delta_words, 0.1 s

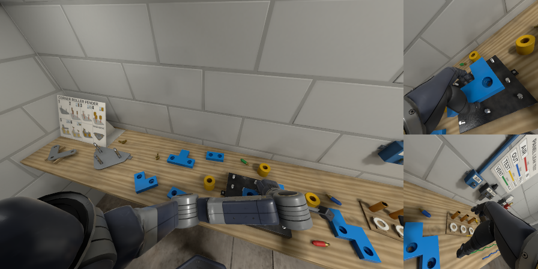R 648 484 118, 30 94 15, 68 -32 66, 96, tips 15 -12 123, 21 106 124, 4 106 125, -13 107 122, -28 104 102. L 253 548 224, 0 100 -1, -25 0 -97, 47, tips 15 -15 124, 23 -78 125, 6 -78 125, -10 -43 56, -22 -41 51. Base. Head 17 42. Camera 685, 0 67 75, 100 0 0

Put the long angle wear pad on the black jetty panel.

R right 0t500500500i500500500m500500500r500500500 L left 14 down 2 away 5 cw 9 close 15t500476495i499512498m500511498r500500500l501500500 B500500500
